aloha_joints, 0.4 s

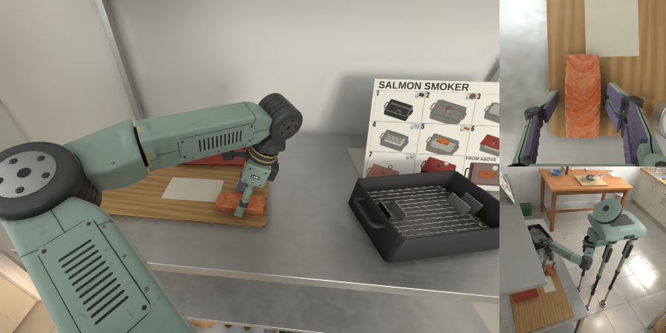R joints -62 110 80 118 78 104 -145, 638 71 38, 1 31 -95, 100 -2 0, 72. Torso joints 576. Base. Head 6 38. Camera 242 9 458, 78 8 -62, 11 -99 0
[-1.086, 1.922, 1.394, 2.055, 1.357, 1.814, -2.529, 0.60, 0.576, 0.000, 0.000, 0.000, 0.106, 0.664]

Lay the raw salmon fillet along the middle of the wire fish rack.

[-1.088, 1.919, 1.398, 2.058, 1.362, 1.810, -2.528, 0.31, 0.576, 0.000, 0.000, 0.000, 0.106, 0.664]
